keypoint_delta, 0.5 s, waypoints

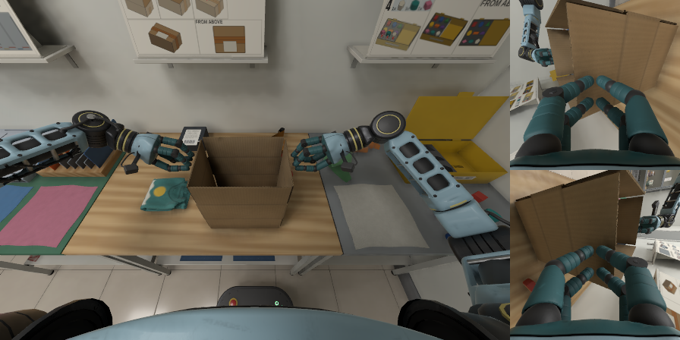R 126 378 333, -85 52 -2, -52 -85 5, 2, tips 18 -9 131, 19 9 131, -19 9 131, -19 -10 131. L -199 377 333, 86 51 0, -51 86 0, 2, tips 19 9 131, 19 -9 131, -19 -9 131, -19 9 131. Base. Head 0 52. Camera 639, 0 78 62, 100 0 0

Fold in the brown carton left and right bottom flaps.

R495498498504505504503505502t500500500i500500501m500500500r500500500 L506497500493510501499503500t500500501i500499500m500500500r500500500 B500500500
